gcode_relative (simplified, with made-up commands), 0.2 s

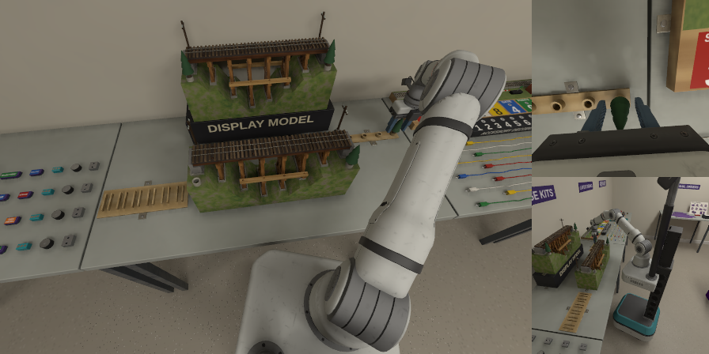R 714 -224 38, 0 0 -100, 31 -95 0, 50. Base. Head 10 57. Camera -6 162 672, 54 10 -84, 17 -98 0

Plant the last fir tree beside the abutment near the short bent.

G91 G1 X0.0 Y0.1 Z-1.7
